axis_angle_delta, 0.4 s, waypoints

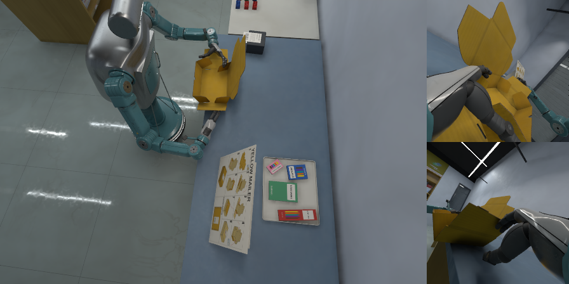R 537 -228 845, 11 83 -55, 46 44 77, 62, tips 15 8 124, 21 85 125, 4 86 125. L 477 128 862, -37 -92 -11, -92 38 -11, 96, tips 15 36 106, 21 -130 107, 6 -130 108. Base. Camera 646 -768 1920, -7 35 -93, 99 13 -3

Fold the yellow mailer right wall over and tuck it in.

right position: -0.3 4.2 3.1; rotation: -0.05 0.02 1.00 1.4; gripper: 6.3; thumb: 0.0 0.0 0.0; middle: 0.0 0.0 0.0
left position: 0.1 0.1 -0.4; rotation: 0.13 0.99 0.06 1.8; thumb: 0.0 0.0 0.0; index: 0.0 0.0 0.0; middle: -1.0 0.0 -0.1
